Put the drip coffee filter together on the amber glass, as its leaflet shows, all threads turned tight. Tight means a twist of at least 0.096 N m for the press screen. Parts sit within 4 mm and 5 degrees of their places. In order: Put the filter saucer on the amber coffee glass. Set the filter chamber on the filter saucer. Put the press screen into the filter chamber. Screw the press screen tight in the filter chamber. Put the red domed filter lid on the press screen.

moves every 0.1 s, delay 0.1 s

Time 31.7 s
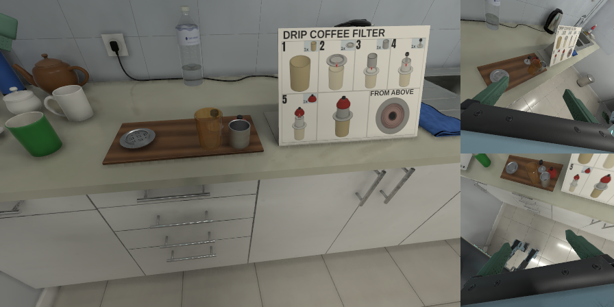C540 R551507287463587532575507566110e627492227 L432515323565555553573474437110e368549260

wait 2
R503500501500501500500
R507500502501502500500
R511501502501503501500
R516502503501505501500e506506490
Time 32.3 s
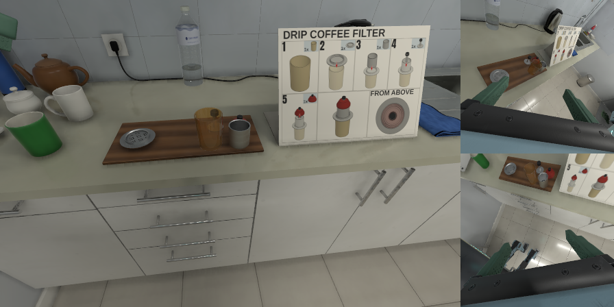C540 R553507287464587534576507564110e628492226 L432515323565555553573474437110e368549260

R520502504502506501500e507508487
R523502504503506501500e510511487
R527504504502507502500e511514487
R530506505502508502500e512517486
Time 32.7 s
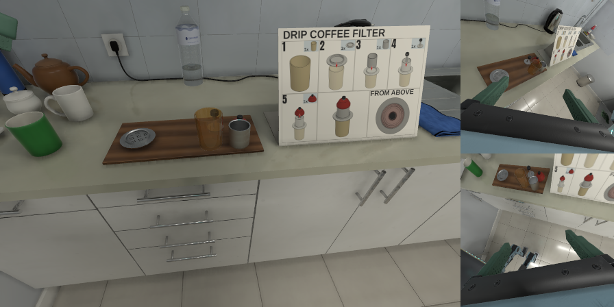C540 R562508289465585539581507558110e631497222 L432515323565555553573474437110e368549260

R531508504502508503500e512520487
R531510504502508503500e513523488
R531512504502508503500e513525490
R530515505501508504500e513527491
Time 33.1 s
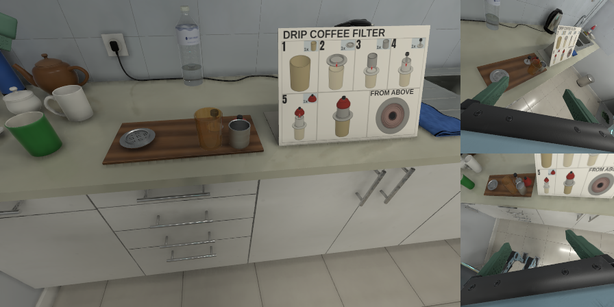C540 R574511291466582545587509549110e637505216 L432515323565555553573474437110e368549260

R527518506501507504500e512529494
R523520506501505503500e511530498
R519522507500504503500e510531501
R514523509500503504500e508530505
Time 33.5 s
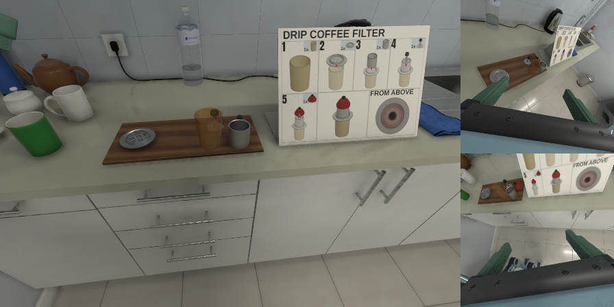C540 R587520294465579551591515539110e642519214 L432515323565555553573474437110e368549260

R508524510500501503500e507530509
R502523511500500502500e506530513
R497523512500499502500e504527517
R492522513500498501500e501524519
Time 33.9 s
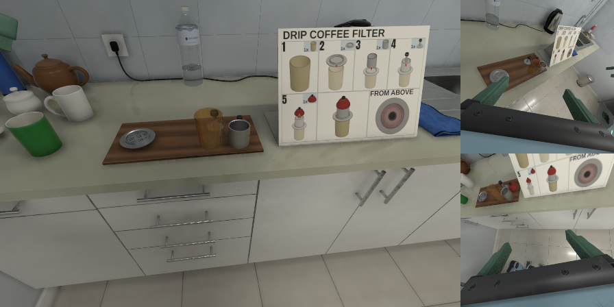C540 R590530298462577551590520538110e645533218 L432515323565555553573474437110e368549260

R487519513501496500500e500522521
R483518513501495499500e498518525 Le499500500
R480516513501495497500e498514528
R477513512502495496500e495510529
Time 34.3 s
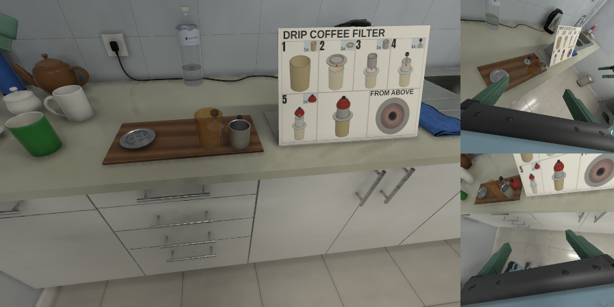C540 R584539304459577550588519544110e646542227 L432515323565555553573474437110e368548260

R476511511502494497500e495507525
R477509510502494496500e494505525
R478507508502495496500e492501525
R478505507502495496500e494498520
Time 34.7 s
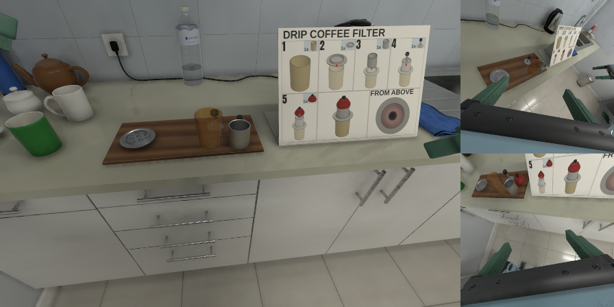C540 R574543309460578548585512552110e643546239 L432515323565555553573474437110e368548260

R480504506502495495500e494497519
R483503504502496495500e494497517
R485503503502497496500e494496514
R488502503502497497500e495497511
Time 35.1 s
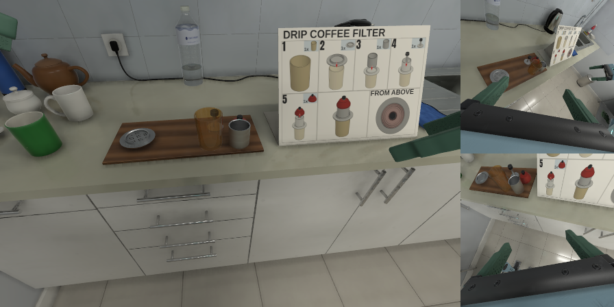C540 R566545311462579548582504557110e640545248 L432515323565555553573474437110e368549260

R491501502502497498500e496498508
R494501501501498498500e497498506
R496501501e499498503
Re500500501
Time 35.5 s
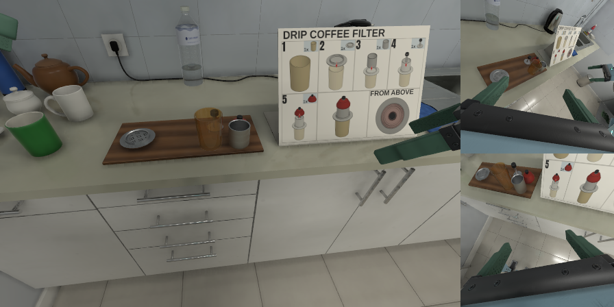C540 R562546312463580548580500560110e638544252 L432515323565555553573474437110e368549260

hold
hold
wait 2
R500496499e499499501 L500496500e500497499
R500490499e498497503 L500490499e500491499
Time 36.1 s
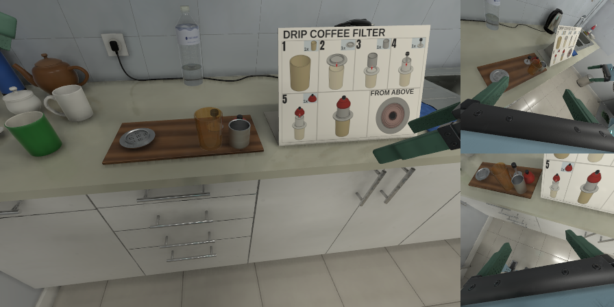C540 R562546312463579549580500560110e638543252 L432514323565555553573474437110e368548260

R500484500501500500500e497492504 L500484499e500484498
R500479500e496489505 L500480499500500500500e501480499
R500474500e495485506 L500473499501500500500e502476500
R500476500e496484505 L500475499e502477499
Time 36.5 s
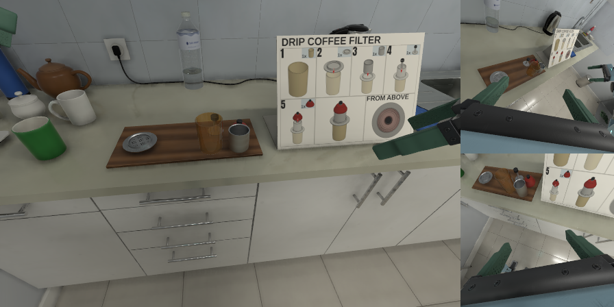C540 R562544314463579549580500560110e637546256 L432513324565555553573474437110e369548262

R500478500e497484502 L500478499e501478498
R500479499e498483500 L500480500e501479497
R500479499501500500500e498481498 L500479500501500500500e500478496
R500478500e498481498 L500478499e500478496
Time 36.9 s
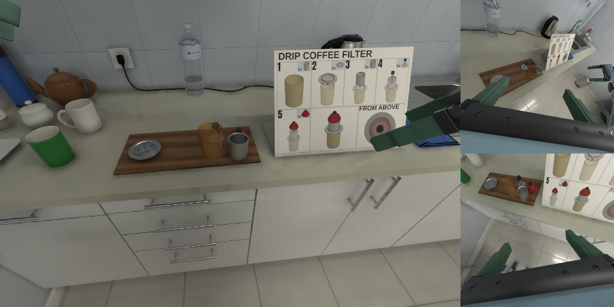C540 R562544316463579549580500560110e635548260 L432512327565555553573474437110e369547264

R500478500e498480499 L499477499e501477496
R500479500e498481498 L500479499e501478496
R500482499e498482496 L500482499e501480494
R500479499e498479495 L500479499e501477493
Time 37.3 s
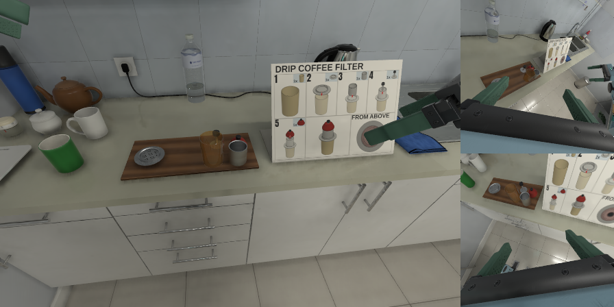C540 R562544320463579550580499560110e634549264 L432512330565554554573475437110e370547266

R500477499501500500500e498477494 L500477499e501474492
R500479500e498478494 L500479500e501475492
R500481500e497480495 L500481500e502478492
R500482500e496481495 L500482501e503478492
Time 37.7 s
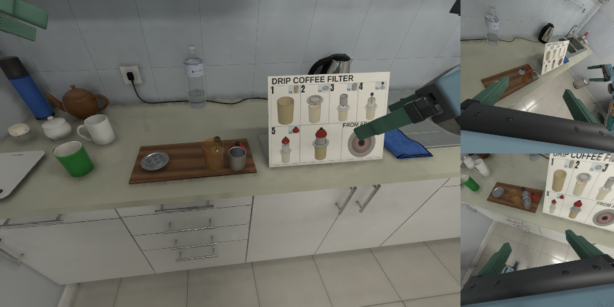C540 R561546327463578550580499560110e633552268 L432514337565554554573475437110e370548270

R500484501e496482493 L500484502e503479491
R500490501499500500500e496484492 L499490502e503482489
R500497502498500500500e496489492 L499498503499500500500e503487490
R500503502498500500500e497497497 L500503504498500500500
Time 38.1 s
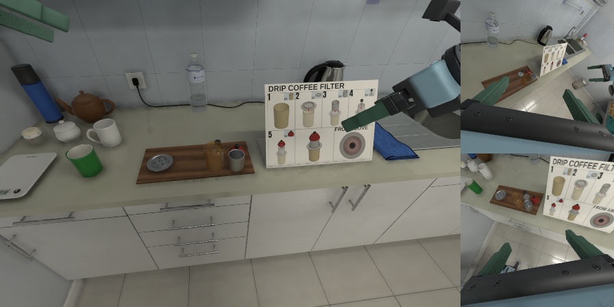C540 R561548335463578550580499560110e631553273 L432517345565554554573475437110e371548274

R500504502 L500505504
hold
hold
hold
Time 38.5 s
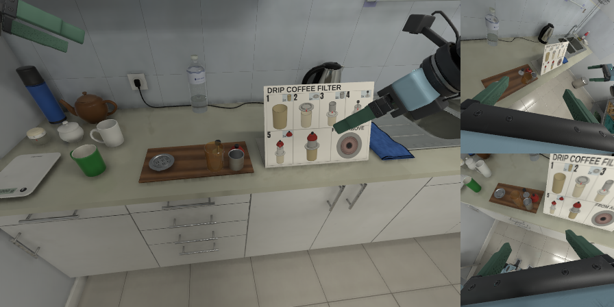C540 R561553340463580548580501560110e630556276 L431522351565555552573473437110e372550277

hold
R500499500 B502498503
B504493507
B507489512
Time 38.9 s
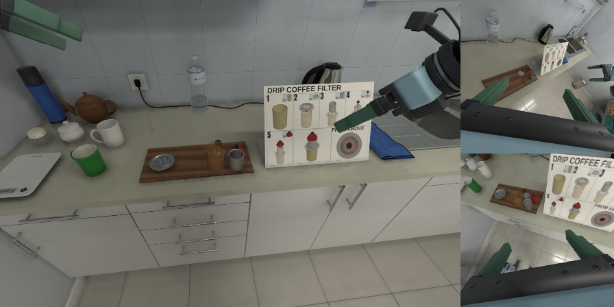C540 R561552340463579548580500560110e630556276 L431521350565555553573474437110e372550278

B510485517
B512481522
B514477526
B517474529
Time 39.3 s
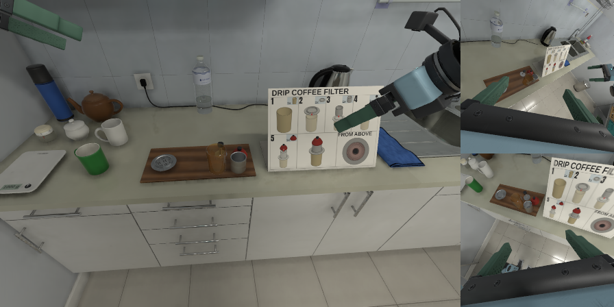C540 R561552340463579548580500560110e630555276 L431521350565555553573474437110e372550277

B519472532
B521469535
B522467538
B523466540
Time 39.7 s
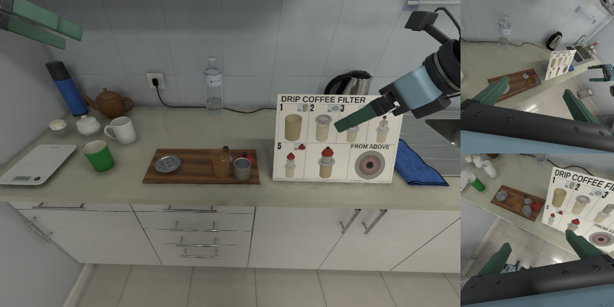C540 R561552340463579548580500560110e630555276 L431521350565555553573474437110e372550277

B524465541
B524464542
B524463542
R500500500 B524464541
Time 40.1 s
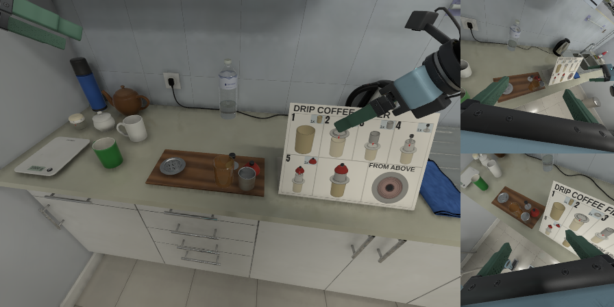C540 R561552340463579548580500560110e630555276 L431521350565555553573474437110e372550277

B524465540
B523467539
L499500500 B521468537
B519470534
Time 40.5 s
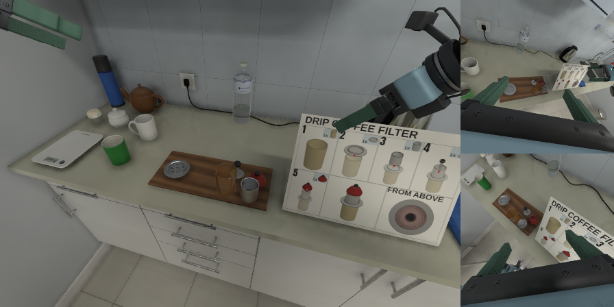C540 R561552340463579548580500560110e630555276 L431521350565555553573474437110e371550277

B518473530
B516477527
B513480523
B511483519
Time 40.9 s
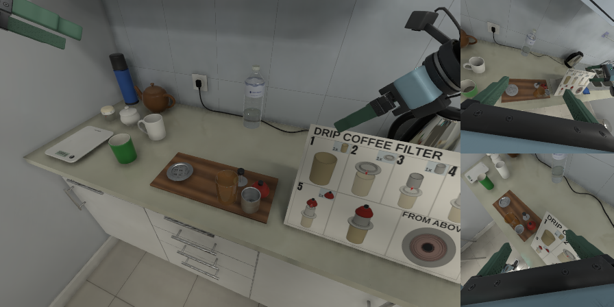C540 R561552340463579548580500560110e630555276 L431521350565555553573474437110e371550277

B508487514
B505492510
B502496505
hold
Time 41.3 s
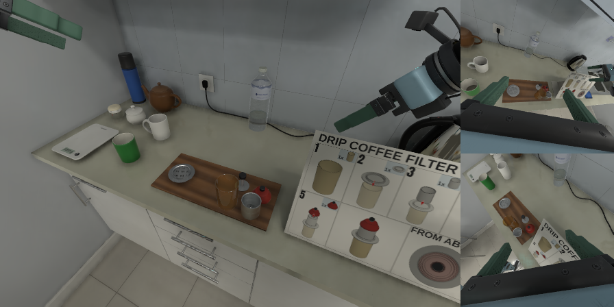C540 R561552340463579548580500560110e630555276 L431521350565555553573474437110e371550277

hold
hold
hold
L501502501
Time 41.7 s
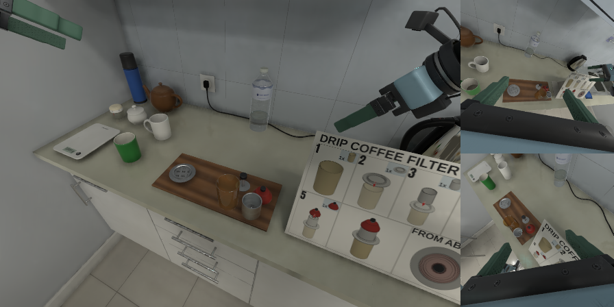C540 R561552340463579549580500560110e630555276 L431521350565555553573474437110e372550277

L503510504499499501500
L505521508498497503496
L508533514497495505500
L511541517497494505497
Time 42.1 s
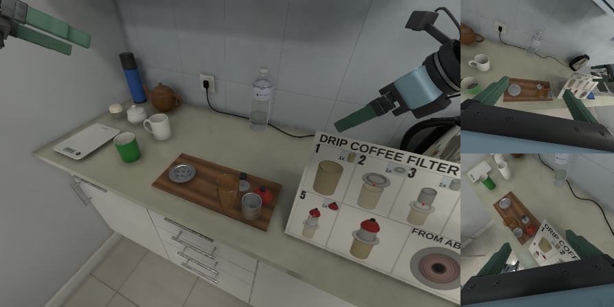C540 R561552340463579549580500560110e630555276 L433525352562557553575475439106e372551278

L512545519496493506500
L512546519496493506497
L512547518496493506500
L512547517496493506497
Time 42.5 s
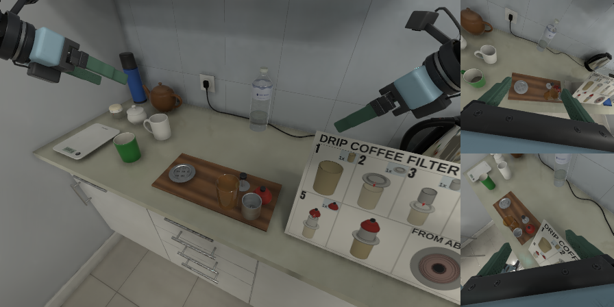C540 R561552340463579548580500560110e630555276 L438545360552565555583478448100e374557279

L511547517496493507500
L511547517496493506497
L511548516496493506500
L512548516496493506497
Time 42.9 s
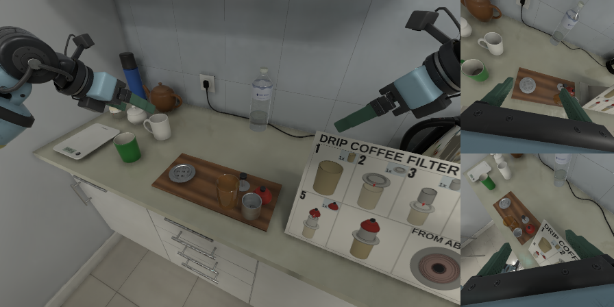C540 R561552340463579549580500560110e630555276 L443566368539573556590483459094e379563283

L513547515497493506500
L513546515497494506497
L513547514496494506500
L514547514496493506500
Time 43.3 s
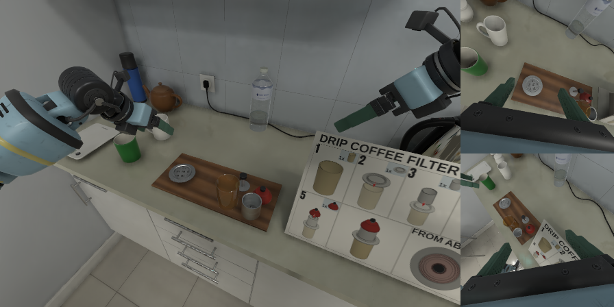C540 R561552340463579549580500560110e630555276 L448587375527579555594490469088e387569288

L514547513496493506500
L514547512497494505500
L512546510498495504500
L508543507498496504500
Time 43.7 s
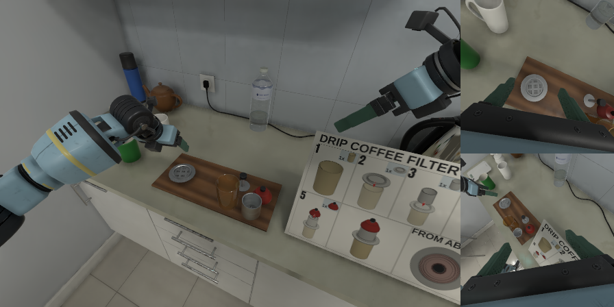C540 R561552340463579549580500560110e630555276 L454605380516584552597496478088e398575293

L504533504
L502522501500499501500
L501511500
hold
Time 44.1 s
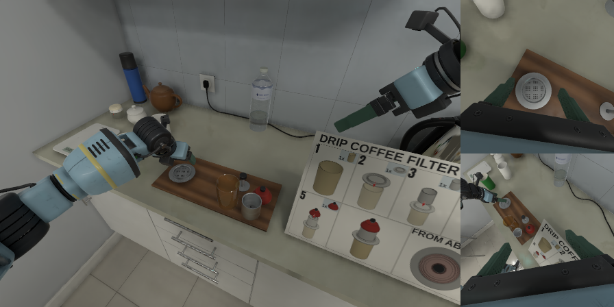C540 R561552340463579548580500560110e630555276 L457622383509586551598500482088e404581294

hold
L499509500500500500497
L499517500500500500494
L499519499
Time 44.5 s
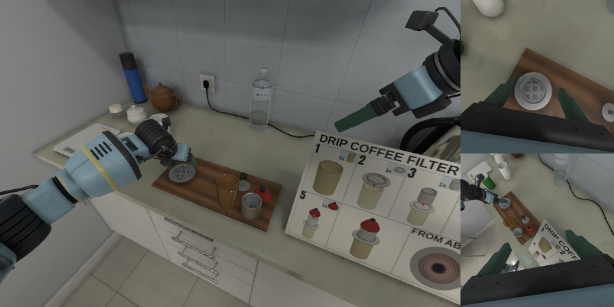C540 R561552340463579549580500560110e630555276 L457625383509586551598500483085e404581294

L499516499
L499514499
L500511500
L500506501
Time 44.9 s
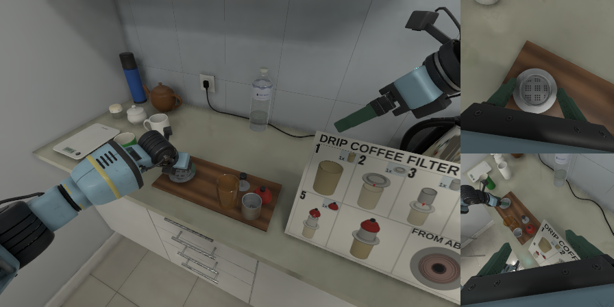C540 R561552340463579548580500560110e630555276 L457632382509586551598500483082e405585293

hold
hold
hold
L500499500500500500460
L500499500500500500460
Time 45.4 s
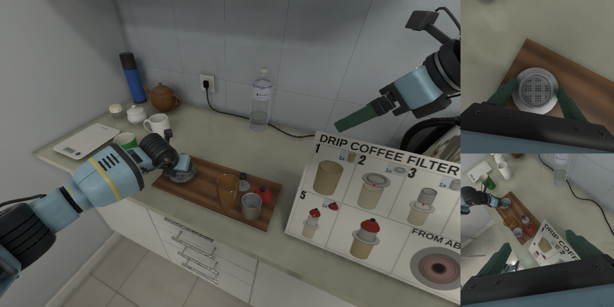C540 R561552340463579549580500560110e630555276 L457634383509586551598500483082e405585292

L500500500500500500460
L500500500500500500460
L500500500500500500490
L500500500500500500490
L500494500500500500490
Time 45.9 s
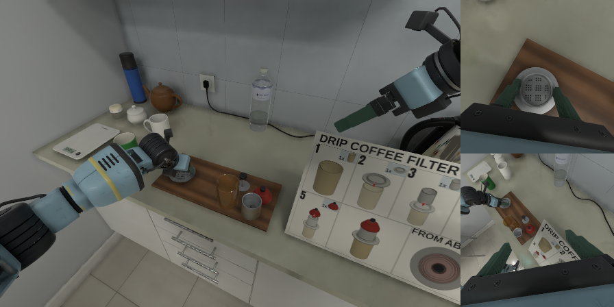C540 R561552340463579548580500560110e630555276 L457634383509586551598500483067e405585292

L500482500
L504472494500502500500
L512469481500506500500
L520470470499510500500
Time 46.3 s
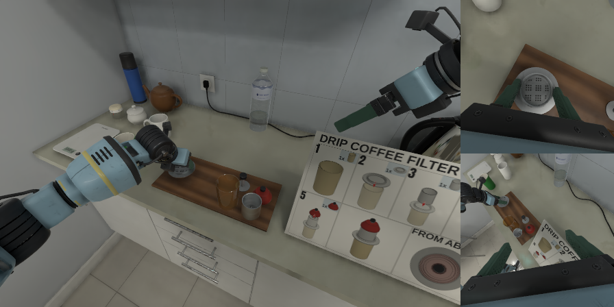C540 R561552340463579549580500560110e630555276 L458625380510586551598500480067e403583293

L525472463499513500500
L527475460500514500500
L526476458500514500500
L525476458499514500500
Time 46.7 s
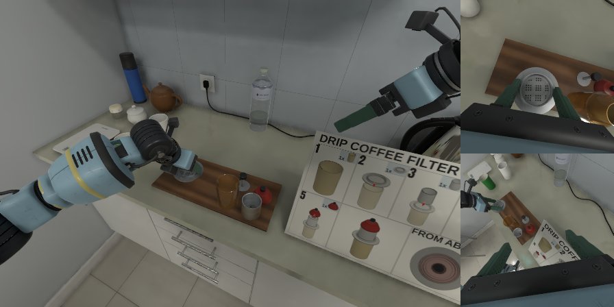C540 R561552340463579548580500560110e630555276 L467614366518585549593500464067e398580291

L522477459499513500500
L521483467499510500500
L521492481499507500500
L517498493e508497506
